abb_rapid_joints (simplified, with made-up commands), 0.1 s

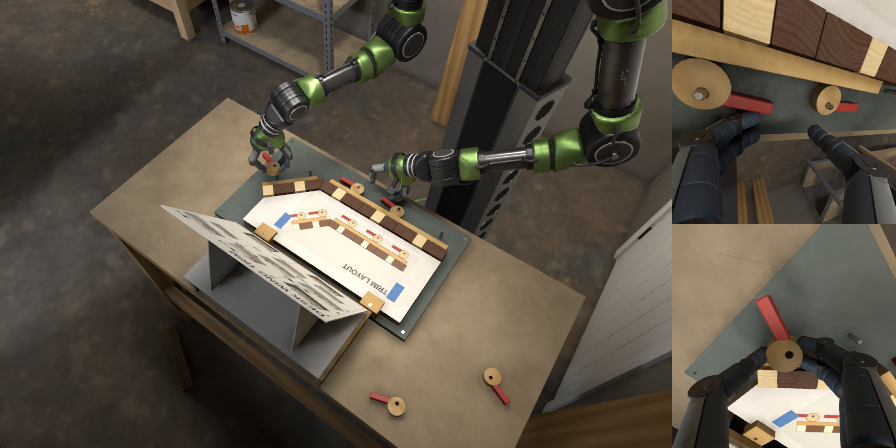R joints 0 -4 94 -15 -52 -157, 502 -240 85, 0 0 -100, -95 30 0, 31, tips 0 -25 145, 12 22 145, -12 23 145. L joints -41 -28 99 63 -22 108, 273 -23 51, 17 -34 -93, 41 -83 38, 52, tips 0 35 146, 12 -34 146, -12 -34 146. Torso joints 823. Base. Camera 812 547 1094, -29 -44 -85, -83 56 -1
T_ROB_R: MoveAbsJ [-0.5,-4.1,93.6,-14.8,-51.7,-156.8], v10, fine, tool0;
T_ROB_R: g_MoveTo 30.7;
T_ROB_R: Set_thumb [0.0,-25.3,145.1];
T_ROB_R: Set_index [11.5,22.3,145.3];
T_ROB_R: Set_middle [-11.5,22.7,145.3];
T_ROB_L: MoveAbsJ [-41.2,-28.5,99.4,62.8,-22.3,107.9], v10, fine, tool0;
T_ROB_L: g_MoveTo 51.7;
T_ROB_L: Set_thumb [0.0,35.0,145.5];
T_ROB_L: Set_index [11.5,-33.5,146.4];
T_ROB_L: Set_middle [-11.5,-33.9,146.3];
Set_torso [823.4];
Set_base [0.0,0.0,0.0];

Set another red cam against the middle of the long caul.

T_ROB_R: g_MoveTo 15.9;
T_ROB_R: Set_thumb [0.0,-2.2,137.1];
T_ROB_R: Set_index [11.5,4.2,139.2];
T_ROB_R: Set_middle [-11.5,2.7,137.5];
T_ROB_L: MoveAbsJ [-39.9,-27.7,99.1,62.7,-23.6,107.4], v60, fine, tool0;
T_ROB_L: Set_thumb [0.0,35.5,145.5];
T_ROB_L: Set_index [11.5,-33.8,146.5];
T_ROB_L: Set_middle [-11.5,-33.6,146.3];
Set_base [0.0,0.1,0.0];
